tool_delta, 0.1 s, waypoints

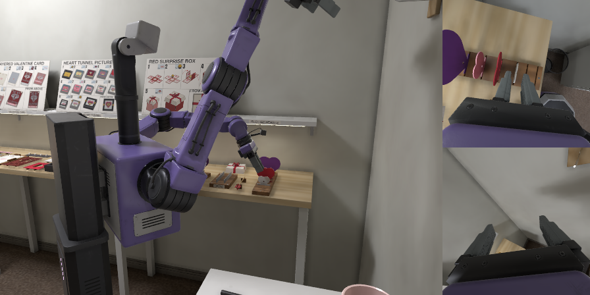R 292 -178 969, 80 44 41, 32 27 -91, 94. L 165 404 1306, 48 87 -13, -26 0 -97, 24. Base. Camera 496, 0 23 97, 100 0 0

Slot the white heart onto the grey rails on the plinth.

R500499500 L501500512499500502500 B500500500
